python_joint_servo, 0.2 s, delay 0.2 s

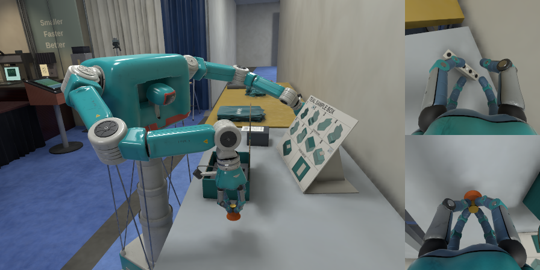R joints 60 33 -51 70 62 -89 -30, 565 -203 885, 8 3 -100, 32 95 5, 13, tips 0 -13 123, 15 0 123, 0 14 123, -11 0 123. L joints 41 72 -56 68 33 -53 -97, 546 697 902, 44 62 -65, 41 51 76, 40, tips 0 27 123, 27 0 123, 0 -27 123, -26 0 123. Torso joints 485. Base. Camera 866 -736 1319, -56 76 -34, 81 58 -5
right.servo_j([1.047, 0.573, -0.884, 1.226, 1.089, -1.548, -0.526])
right.gripper.move(0.013)
right.move_thumb(0.000, -0.013, 0.123)
right.move_index(0.015, 0.000, 0.123)
right.move_middle(0.000, 0.014, 0.123)
right.move_ring(-0.011, 0.000, 0.123)
left.servo_j([0.723, 1.250, -0.986, 1.190, 0.574, -0.930, -1.691])
left.gripper.move(0.040)
left.move_thumb(0.000, 0.027, 0.123)
left.move_index(0.027, 0.000, 0.123)
left.move_middle(0.000, -0.027, 0.123)
left.move_ring(-0.026, 0.000, 0.123)
torso.move(0.485)
base.move(0.000, 0.000, 0.000)

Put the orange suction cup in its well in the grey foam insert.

right.servo_j([1.016, 0.685, -0.824, 1.613, 1.148, -1.726, -0.288])
right.gripper.move(0.000)
right.move_thumb(0.000, -0.003, 0.119)
right.move_index(-0.001, -0.001, 0.115)
right.move_middle(0.000, 0.000, 0.116)
right.move_ring(0.003, -0.001, 0.116)
left.servo_j([0.723, 1.248, -0.986, 1.187, 0.575, -0.928, -1.692])
left.move_ring(-0.027, 0.000, 0.123)
base.move(0.000, 0.000, 0.001)
